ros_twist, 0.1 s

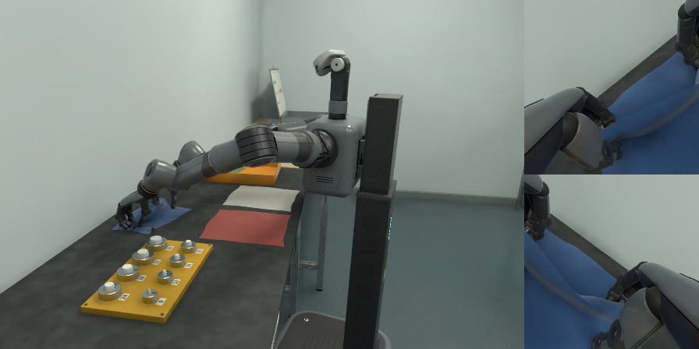R 606 265 17, 0 8 -100, 97 26 2, 41, tips 17 9 124, 25 63 122, 6 70 123, -15 72 121. L 576 441 15, 5 -7 -100, -99 -12 -4, 15, tips 18 -36 121, 25 -64 123, 6 -70 123, -14 -68 121. Base. Camera -243 1351 523, 37 -88 -28, -92 -39 2

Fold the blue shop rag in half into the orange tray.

right_twist: {linear: {x: 0.013, y: 0.004, z: 0.002}, angular: {x: 0.00, y: 0.00, z: 0.00}}
right_gripper: {position: 0.010}
right_thumb: {thumb_x: -0.002, thumb_y: 0.030, thumb_z: -0.018}
right_index: {index_x: -0.002, index_y: -0.022, index_z: -0.006}
right_middle: {middle_x: 0.000, middle_y: -0.033, middle_z: -0.002}
right_ring: {ring_x: 0.001, ring_y: -0.028, ring_z: -0.004}
left_twist: {linear: {x: 0.021, y: -0.003, z: -0.010}, angular: {x: 0.00, y: 0.00, z: 0.00}}
left_gripper: {position: 0.000}
left_thumb: {thumb_x: 0.001, thumb_y: -0.012, thumb_z: -0.008}
left_index: {index_x: -0.004, index_y: 0.025, index_z: -0.009}
left_middle: {middle_x: 0.000, middle_y: 0.023, middle_z: -0.004}
left_ring: {ring_x: 0.004, ring_y: 0.026, ring_z: 0.000}
cmd_vel: {linear: {x: 0.000, y: 0.000}, angular: {z: 0.00}}
